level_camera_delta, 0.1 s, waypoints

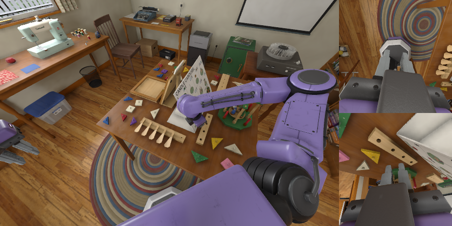R 157 530 351, 40 89 21, -47 0 88, 16. L -444 376 131, 0 100 0, 61 0 80, 27. Base. Camera 1427, 0 79 62, 100 0 0

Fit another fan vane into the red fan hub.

R432531488500474500505 L500500500500500499500 B500500500
